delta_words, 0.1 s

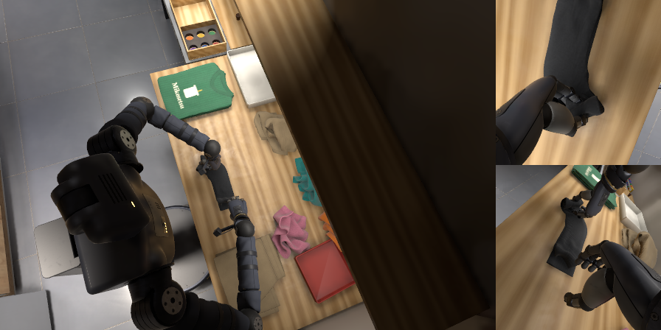R 29 1294 211, 0 100 1, -25 -1 97, 55, tips 15 12 124, 21 81 125, 4 82 125, -12 82 122, -28 84 109. L -119 1348 448, -62 75 22, -71 -66 26, 7, tips 16 -36 125, 21 -59 126, 4 -57 125, -12 -52 122, -28 -54 109. Base. Camera 2136, 7 95 32, 100 -7 0

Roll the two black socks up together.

R right 0 open 1t500500500i500500500m500500500r500500500l500500500 L right 4 up 2 near 1 tipaway 1 tipleft 5 close 7t499497499i500502499m500501499r500500500l500500500 B500500500
